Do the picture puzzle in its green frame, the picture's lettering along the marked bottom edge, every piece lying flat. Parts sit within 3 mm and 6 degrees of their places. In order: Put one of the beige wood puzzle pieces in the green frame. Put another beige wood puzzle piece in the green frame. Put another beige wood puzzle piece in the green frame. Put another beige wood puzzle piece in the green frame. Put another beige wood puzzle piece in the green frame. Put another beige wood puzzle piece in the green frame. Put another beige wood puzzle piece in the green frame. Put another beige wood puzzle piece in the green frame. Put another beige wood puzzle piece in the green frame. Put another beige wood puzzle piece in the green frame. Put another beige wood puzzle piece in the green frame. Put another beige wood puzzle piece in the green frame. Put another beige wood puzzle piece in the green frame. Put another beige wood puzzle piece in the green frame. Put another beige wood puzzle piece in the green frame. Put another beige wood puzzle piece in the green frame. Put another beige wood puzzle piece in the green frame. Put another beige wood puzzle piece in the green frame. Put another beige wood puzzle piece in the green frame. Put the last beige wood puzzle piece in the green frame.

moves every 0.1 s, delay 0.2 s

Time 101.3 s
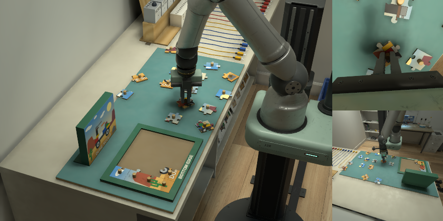C538 R517769608500600500600500505011e541634562

R488491462500493500500
R485495453500491500500
R483499447500490500500
R482500444500489500500
R482500444500489500500
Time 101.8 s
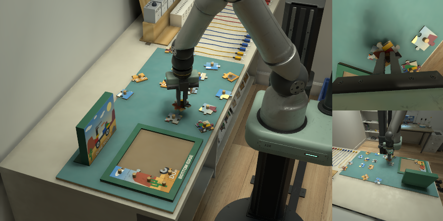C538 R511763588500600500598500518011e548631548

R482500444500489500500
R482500444499489500500
R482500444499489500500
R483500445500489500500
R483500444500489500500
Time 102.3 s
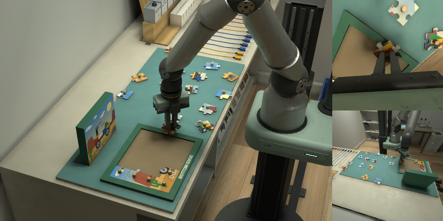C538 R502763557500600500592500538011e552632533

R482500445499490500500
R484502451499491500500
R487504458500492500500
R491507470500494501500
R494510482499496501500
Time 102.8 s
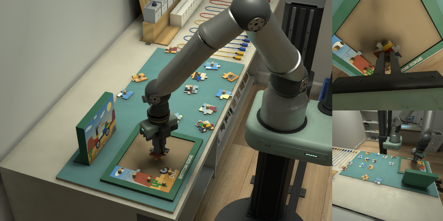C538 R493763527500600500583500555011e552638520

R497512492499498500500
R499512499
R500508500
hold
hold
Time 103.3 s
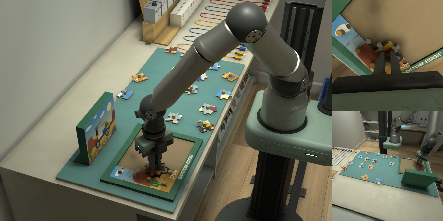C538 R491769520500600500580500560011e549642517

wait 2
R500501500
R500503500
R500504500
R500505500
R500505500
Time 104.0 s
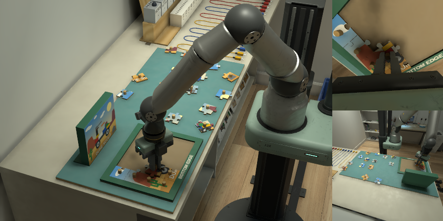C538 R491770520500600500580500560011e548642517

R500503500
R500501500
hold
hold
R500500500500500500517
hold
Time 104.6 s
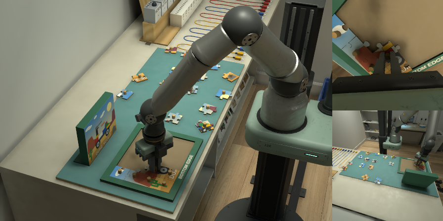C538 R491772520500600500580500560011e547643516

hold
hold
R500496500
R500489500
R501485503500501500500
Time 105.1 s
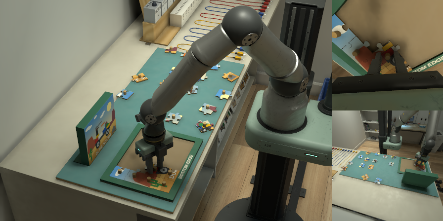C538 R491772520500600500580500560028e548643517

R503484509500503500500
R506487520500507500500e509490506
R510491532500513500500
R513495543500517500500
R515498551500520500500
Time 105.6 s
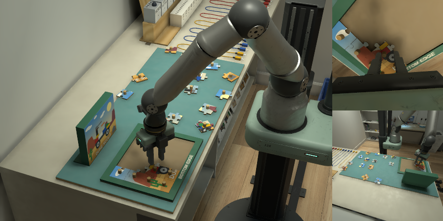C538 R493764527500600500585500553028e552637520

R517500555500522500500
R517500556500522500500
R517500556500522499500
R517500556501521499500
R517500556501521500500
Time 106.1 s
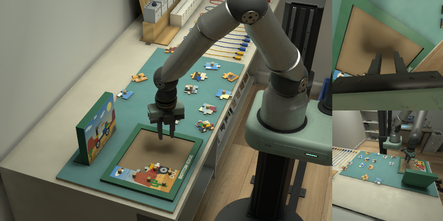C538 R501763556499600499599501515028e550633533

R517500556500522500500
R517500556500522500500
R517501556501522500500
R517500556501522500500
R517500556500522500500
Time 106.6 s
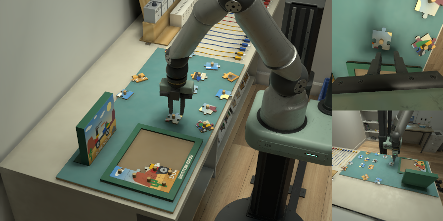C538 R510764588500600499596500473028e544633546

R517500555500521499500
R517500556500521499500
R516501553500521500500
R514501547501519500500
R511503536501514500500
